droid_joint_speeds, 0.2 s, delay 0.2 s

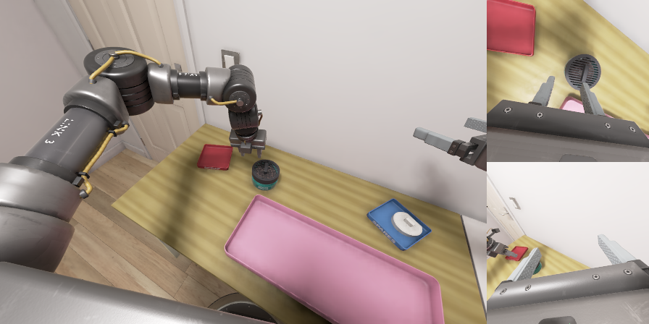R joints 38 72 -1 142 -66 -24 -64, 508 -352 417, 90 31 -29, 35 -93 8, 110. L joints 98 12 -102 89 -72 -7 -14, 600 69 179, 28 -8 -96, -3 -100 8, 50. Torso joints 742. Base. Camera 127 14 656, 66 12 -74, 17 -98 0

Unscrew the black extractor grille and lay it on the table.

[-0.05, -0.55, -0.32, -0.29, 0.01, -0.05, -0.63, 0.00, 0.03, -0.60, -0.54, -1.05, 0.13, 0.86, -0.38, 0.55, -0.002, 0.000, 0.000, 0.00]
